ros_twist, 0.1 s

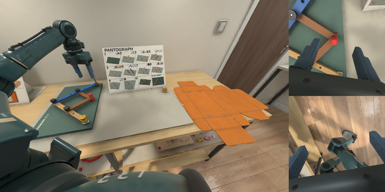R 248 -431 112, 0 0 -100, -84 -55 0, 110. L 423 519 181, 4 0 -100, 28 -96 1, 59. Base. Camera 108 34 423, 72 31 -63, 40 -92 0

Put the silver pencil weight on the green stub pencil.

right_twist: {linear: {x: 0.000, y: 0.000, z: 0.000}, angular: {x: 0.00, y: 0.00, z: 0.00}}
right_gripper: {position: 0.110}
left_twist: {linear: {x: -0.004, y: -0.005, z: 0.005}, angular: {x: -0.01, y: 0.03, z: -0.04}}
left_gripper: {position: 0.059}
cmd_vel: {linear: {x: 0.000, y: 0.000}, angular: {z: 0.00}}
